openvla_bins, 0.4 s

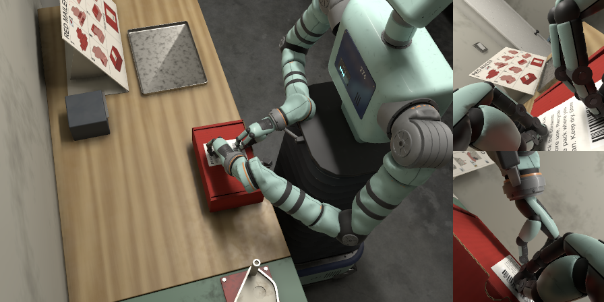R 43 -8 1348, -61 62 49, -66 -6 -74, 0, tips 13 40 102, 18 45 106, 3 41 104. L -33 4 1330, -32 19 93, 53 85 1, 0, tips 12 -40 100, 21 -39 105, 3 -41 105. Base. Camera 1216, 6 -53 -85

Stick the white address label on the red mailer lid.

118 130 126 128 128 128 0 128 128 128 128 128 128 128 128 128 137 127 131 128 128 128 2 128 128 128 128 128 128 128 128 128 128 128 128
